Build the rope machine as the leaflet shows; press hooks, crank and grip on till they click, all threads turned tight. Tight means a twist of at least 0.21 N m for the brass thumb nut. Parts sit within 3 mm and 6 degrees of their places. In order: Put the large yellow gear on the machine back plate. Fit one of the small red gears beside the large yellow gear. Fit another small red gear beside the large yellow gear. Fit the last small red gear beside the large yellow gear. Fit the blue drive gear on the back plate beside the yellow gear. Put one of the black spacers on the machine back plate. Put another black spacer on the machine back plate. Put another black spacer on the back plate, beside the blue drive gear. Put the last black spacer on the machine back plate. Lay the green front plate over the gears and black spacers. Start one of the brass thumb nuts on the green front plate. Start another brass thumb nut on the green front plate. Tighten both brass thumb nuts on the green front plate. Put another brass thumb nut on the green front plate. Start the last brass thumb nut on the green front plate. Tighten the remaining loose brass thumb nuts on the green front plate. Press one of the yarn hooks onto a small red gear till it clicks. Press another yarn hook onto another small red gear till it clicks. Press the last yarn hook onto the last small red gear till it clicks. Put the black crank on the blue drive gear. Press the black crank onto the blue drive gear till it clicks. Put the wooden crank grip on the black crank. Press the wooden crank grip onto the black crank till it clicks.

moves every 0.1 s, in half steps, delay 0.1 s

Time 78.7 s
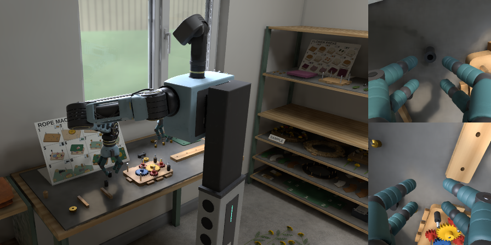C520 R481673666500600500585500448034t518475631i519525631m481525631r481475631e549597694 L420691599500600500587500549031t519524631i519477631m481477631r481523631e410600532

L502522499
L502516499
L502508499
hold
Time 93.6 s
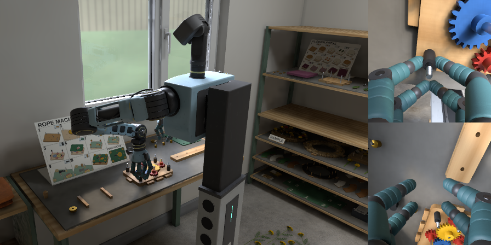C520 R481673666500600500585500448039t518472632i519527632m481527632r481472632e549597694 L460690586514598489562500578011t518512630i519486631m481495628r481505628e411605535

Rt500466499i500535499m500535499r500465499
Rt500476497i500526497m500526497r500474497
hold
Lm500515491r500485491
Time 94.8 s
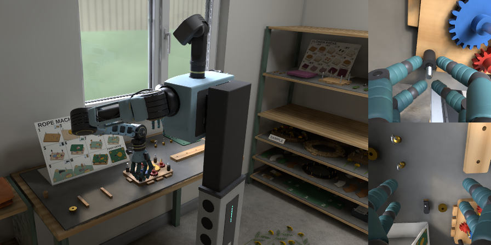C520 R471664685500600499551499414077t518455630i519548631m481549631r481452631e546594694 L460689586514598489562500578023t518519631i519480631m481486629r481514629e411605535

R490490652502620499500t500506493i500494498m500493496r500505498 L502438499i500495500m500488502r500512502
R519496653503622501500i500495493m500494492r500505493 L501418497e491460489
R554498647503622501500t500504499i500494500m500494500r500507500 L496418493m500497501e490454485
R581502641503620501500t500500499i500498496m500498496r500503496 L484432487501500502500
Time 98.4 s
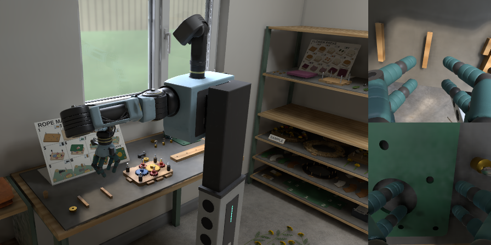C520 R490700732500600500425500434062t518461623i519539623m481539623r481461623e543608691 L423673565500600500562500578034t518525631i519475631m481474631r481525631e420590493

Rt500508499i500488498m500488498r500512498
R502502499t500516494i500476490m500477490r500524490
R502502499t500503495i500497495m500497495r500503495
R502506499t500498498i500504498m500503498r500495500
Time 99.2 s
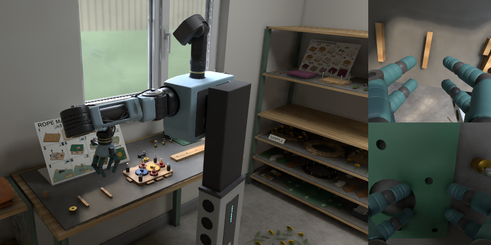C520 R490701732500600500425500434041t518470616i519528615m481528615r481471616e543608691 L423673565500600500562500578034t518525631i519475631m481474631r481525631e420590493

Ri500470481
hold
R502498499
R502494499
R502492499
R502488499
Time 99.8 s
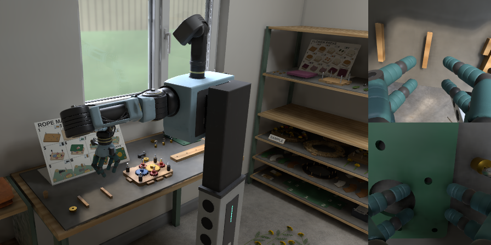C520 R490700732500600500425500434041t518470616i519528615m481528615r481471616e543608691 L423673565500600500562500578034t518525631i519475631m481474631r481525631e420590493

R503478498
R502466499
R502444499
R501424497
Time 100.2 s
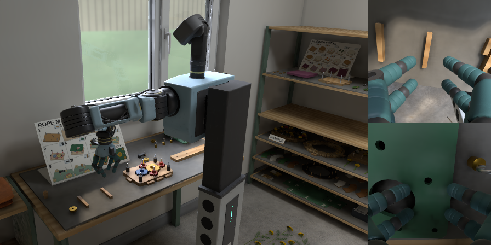C520 R490695732500600500425500434041t518470616i519528615m481528615r481471616e546605692 L423673565500600500562500578034t518525631i519475631m481474631r481525631e420590493

R500410493499496498500
R499408484499486498500
R493420464500462500500
R489440440500440500500
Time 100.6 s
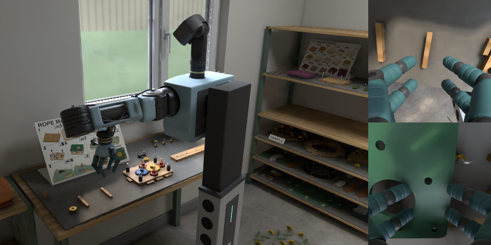C520 R490680730500600500431500428041t518470616i519528615m481528615r481471616e552599693 L423673565500600500562500578034t518525631i519475631m481474631r481525631e420590493

R485464419499420498500e518478502
R484484407499408498500
R484494400499400498500
R488498398497398499500
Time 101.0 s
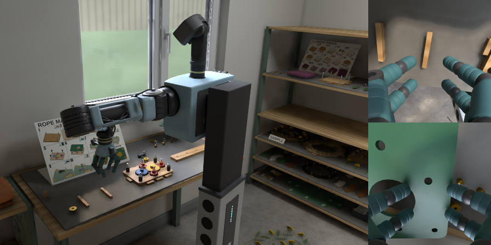C520 R487676715500600501477501403041t518470616i519528615m481528615r481471616e556596694 L423673565500600500562500578034t518525631i519475631m481474631r481525631e420590493

R488498398497400499500
R492498400497400499500
R492498400500400500500
R493498402500400500500
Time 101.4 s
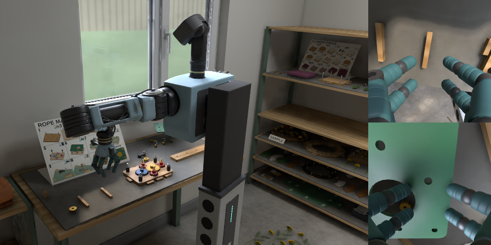C520 R484676697500600500539500408041t518470616i519528615m481528615r481471616e557596693 L423673565500600500562500578034t518525631i519475631m481474631r481525631e420590493

R494500403500400500500e482498502
R495500405497400499500
R493498409497400499500
R495498412500402500500
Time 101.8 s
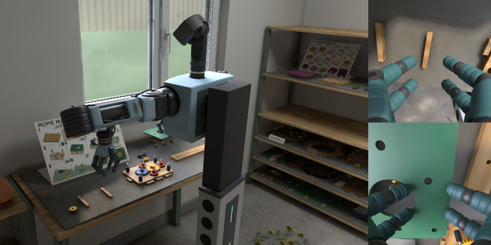C520 R483676681500600500585500448041t518470616i519528615m481528615r481471616e554596694 L423673565500600500562500578034t518525631i519475631m481474631r481525631e420590493

R494498415500402500500
R494498418500402500500
R490498420498400501500
R488498424498400501500e453502498
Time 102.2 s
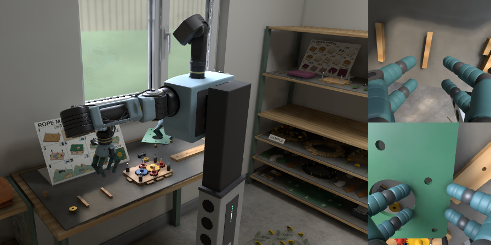C520 R481676666500600500600500507041t518470616i519528615m481528615r481471616e548597694 L423673565500600500562500578034t518525631i519475631m481474631r481525631e420590493

R486498428500400500500e448498498
R484498432500400500500
R482500433500400500500
R479498435498402501500
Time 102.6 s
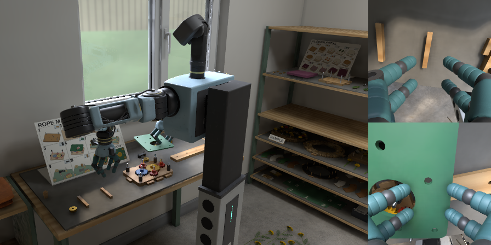C520 R478676654501600500577499564041t518470616i519528615m481528615r481471616e539597693 L423673565500600500562500578034t518525631i519475631m481474631r481525631e420591493

R475498437498402501500
R472498439498400501500
R469498442498400501500
R466498441498400501500e431496476
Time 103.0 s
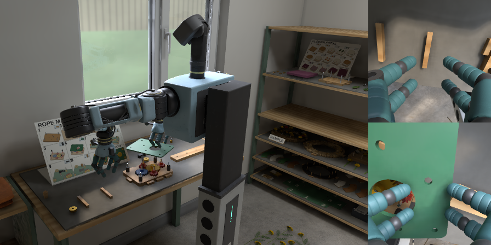C520 R473676643501600500526500597041t518470616i519528615m481528615r481471616e528598691 L423673565500600500562500578034t518525631i519475631m481474631r481525631e420590493

R463498440498400501500e429490472
R460500443498402501500
R458510444498404501500
R459520448499410503500
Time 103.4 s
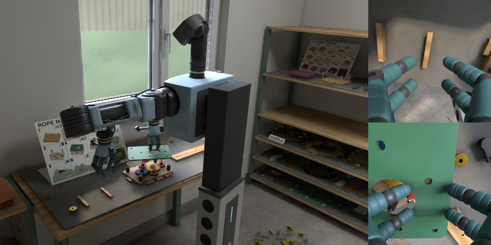C520 R465676633501600500466500594041t518470616i519528615m481528615r481471616e515597685 L423673565500600500562500578034t518525631i519475631m481474631r481525631e420590493

R467530457499428503500
R476532470499450503500
R490522485498472501500
R497510495
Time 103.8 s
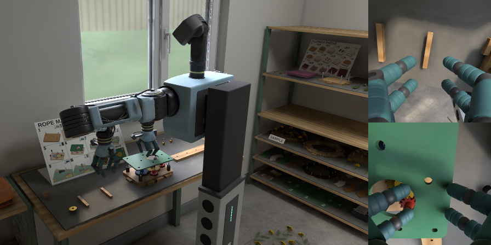C520 R460682626501600500435500576041t518470616i519528615m481528615r481471616e507599680 L423673565500600500562500578034t518525631i519475631m481474631r481525631e420590493

L503498501
hold
R503498501
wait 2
R504498502
hold
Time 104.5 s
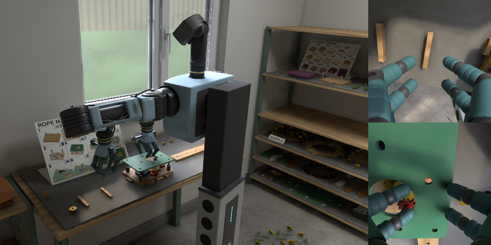C520 R460682626500600500434500575041t518470616i519528615m481528615r481471616e507600680 L423673565500600500562500578034t518525631i519475631m481474631r481525631e420590493

R504498502
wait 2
R503500501
R504502499
R504504499500498500500
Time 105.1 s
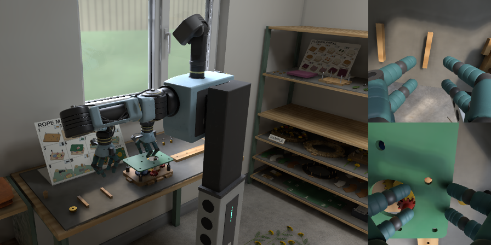C520 R460682627500600500434500575041t518470616i519528615m481528615r481471616e508600680 L423673565500600500562500578034t518525631i519475631m481474631r481525631e420590493

R504508499
R503510501500498500500
R503512501
R503512501
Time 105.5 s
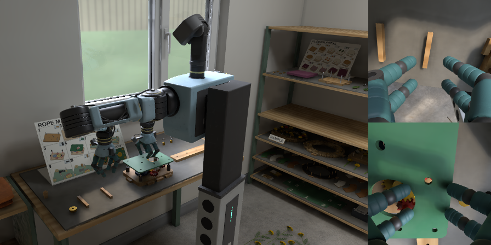C520 R460684627500600500433500574041t518470616i519528615m481528615r481471616e507600679 L423673565500600500562500578034t518525631i519475631m481474631r481525631e420590493

R503512501
R503512501
R503514501
R503512501
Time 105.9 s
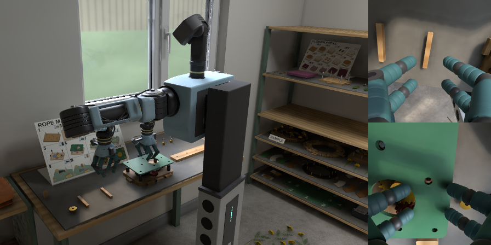C520 R460686626500600500433500574041t518470616i519528615m481528615r481471616e507602679 L423673565500600500562500578034t518525631i519475631m481474631r481525631e420590493

R503512501
R503512501
R503512501
R504512499
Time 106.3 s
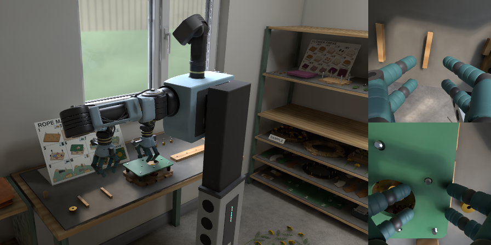C520 R460689627500600500433500574041t518470616i519528615m481528615r481471616e507603678 L423673565500600500562500578034t518525631i519475631m481474631r481525631e420590493

hold
hold
hold
hold
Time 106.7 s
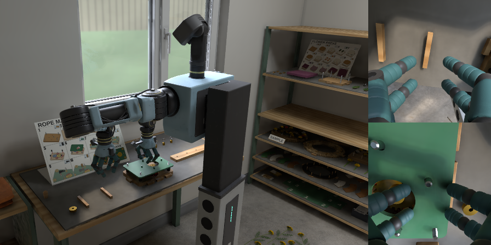C520 R460690626500600500433500574041t519470616i519528615m481528615r481471617e507603678 L423673565500600500562500578034t518525631i519475631m481474631r481525631e420590493

R503502501t500512496i499483493m499483493r499518493
Rt500501500i500500501m500501500r500501500
Rt500496503i500504503m500504503r500497503
R503498501t499494506i500506506m500507506r500494507
R501496502t499493508i500507508m500507508r500493509
R501494502
R502492503i500507506m500506506r500498503
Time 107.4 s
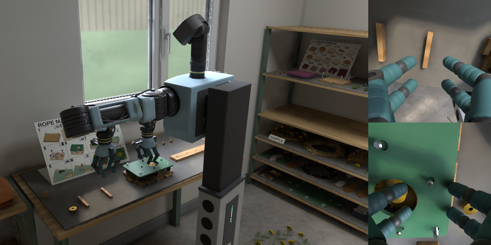C520 R460689626500600500433500574050t518464623i519530620m481532621r481465623e507603678 L423673565500600500562500578034t518525631i519475631m481474631r481525631e420590493

R502486503i500508505
R503474505i500506503m500501501r500500499
R503460512500502500500t500499500i500503501m500501500r500499499
R505440540500508500500t501498500i500502499m500502500r500498499
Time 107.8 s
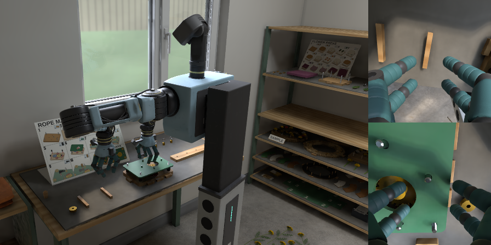C520 R460686627500600500433500574058t517463624i519538625m481536625r481464625e508601680 L423673565500600500562500578034t518525631i519475631m481474631r481525631e420590493

R506428570500516500500m500503499r500497499
R506444604500522500500t501498500
R506470618500524500500i500501499
R506496604500520500500m500502500r500499500
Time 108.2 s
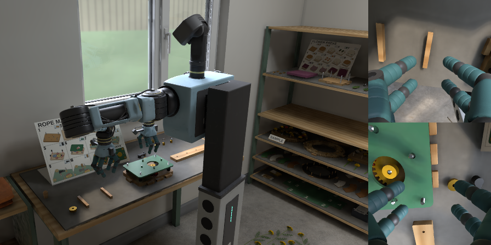C520 R461675640500600500440500580062t518461624i519539624m481539624r481461624e518595687 L423673565500600500562500578034t518525631i519475631m481474631r481525631e420590493

R506508575502514499500t500499499m500501500r500499500
R505510540502508499500i500501500
hold
hold
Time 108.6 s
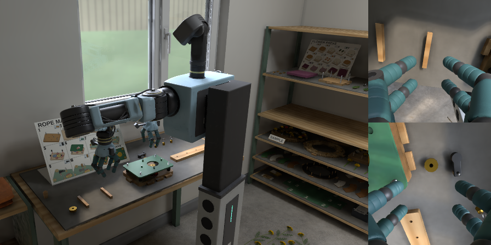C520 R462676653500600500447500585063t519460624i519540624m481540624r481461624e523594689 L423673565500600500562500578034t518525631i519475631m481474631r481525631e420590493

hold
hold
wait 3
R499500498
hold
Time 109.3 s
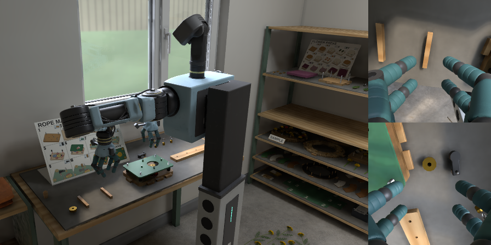C520 R461676653500600500447500585064t519460623i519540624m481540624r481460624e523594689 L423673565500600500562500578034t518525631i519475631m481474631r481525631e420590493

R502500499
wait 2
Rt500499501i500502501m500502501r500498501
Rt500493505i500508505m500508505r500492505
Rt500485507i500517507m500517507r500483507
Rt500479506i500522506m500518507r500479506
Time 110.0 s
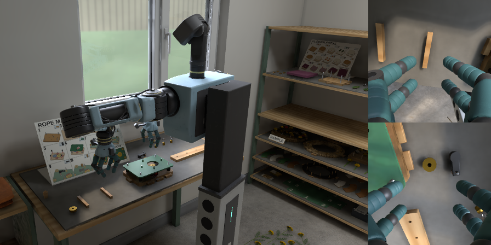C520 R461677653500600500447500585073t519455626i519544627m481544626r481456626e523594689 L423673565500600500562500578034t518525631i519475631m481474631r481525631e420590493

Rt500482503i500519503m500519503r500481503
Rt500489501
hold
hold
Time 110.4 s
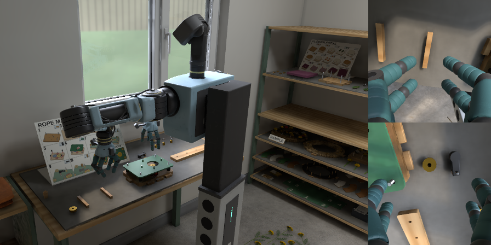C520 R461677653500600500447500585112t519435631i519565631m481565631r481435631e523594689 L423673565500600500562500578034t518525631i519475631m481474631r481525631e420590493

hold
R497498517500504500500t500512500i500488500m500487500r500513500
R490498535500508500500
R480498571500514500500t500511500i500489500m500488500r500512500
R472500600500520500500t500510499i500490499m500489499r500511499
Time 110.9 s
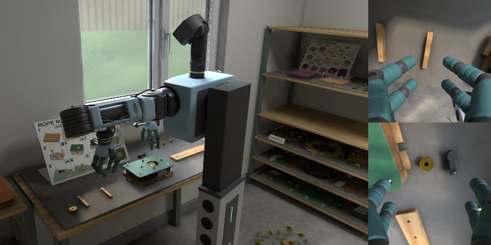C520 R460676656501600500450500587095t519445632i519557632m481555631r481445631e524594690 L423673565500600500562500578034t518525631i519475631m481474631r481525631e420590493

R473500623501526502500t500511500i500489500m500488500r500511500
R479500636501528502500t500511500i500489500m500488500r500512500
R494498640501528502500t500512500i500488500m500488500r500512500
R509498640501528502500t500511500i500489500m500488500r500512500
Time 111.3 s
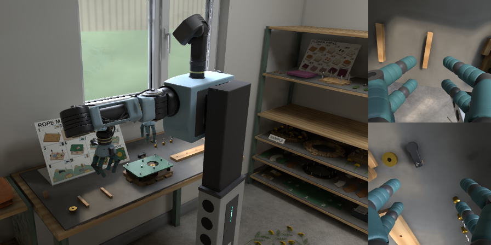C520 R456677678501600500464501593072t519457631i519545631m481543631r481457631e527595691 L423673565500600500562500578034t518525631i519475631m481474631r481525631e420590493

R525498639501530502500t500512500i500489500m500488500r500512500
R537502636501528502500t500505500i500489500m500495500r500505500
R540510619503524501500t500505500i500495500m500495500r500505500
R537526596503520501500i500495500m500497500r500504500e506508501
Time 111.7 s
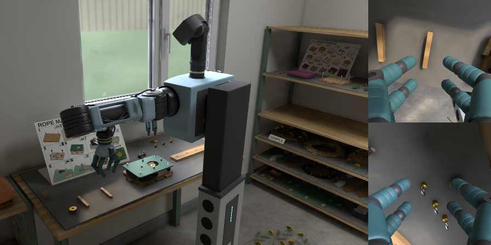C520 R460677703500600499481501598048t519468631i519533631m481532631r481467631e532595692 L423673565500600500562500578034t518525631i519475631m481474631r481525631e420590493

R526552562502514499500t500506499i500493499m500491499r500509499
R515572531t500501500i500498500m500499500r500501500
R507572510i500499500m500499500r500501500
R503556501m500502500r500498500
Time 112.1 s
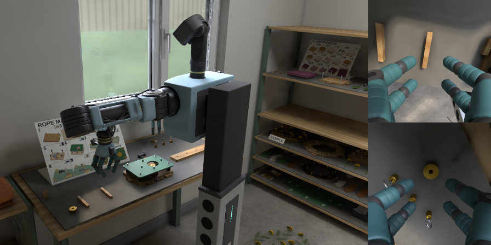C520 R464686713501600499488501599040t519472631i519528631m481527631r481472631e529600691 L423673565500600500562500578034t518525631i519475631m481474631r481525631e420590493

R502532499
hold
R503502498501500502500
hold
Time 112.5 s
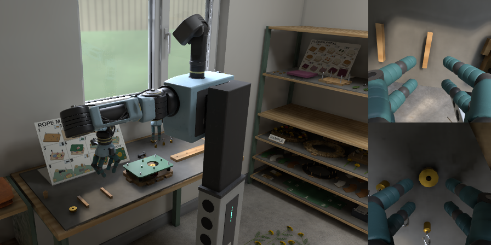C520 R464692713500600500488500599041t519471631i519529631m481529631r481471631e528602690 L423673565500600500562500578034t518525631i519475631m481474631r481525631e420590493

hold
R501506497
R501512497
R501520497
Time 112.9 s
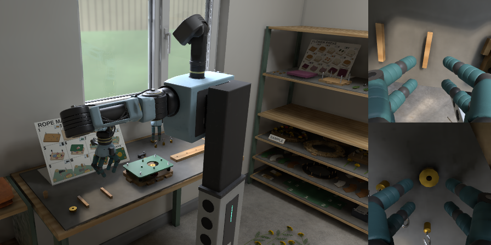C520 R464693713500600500488500599041t519471631i519529631m481529631r481471631e528603690 L423673565500600500562500578034t518525631i519475631m481474631r481525631e420590493

R501522497
R501520497
R502514499
R502508499
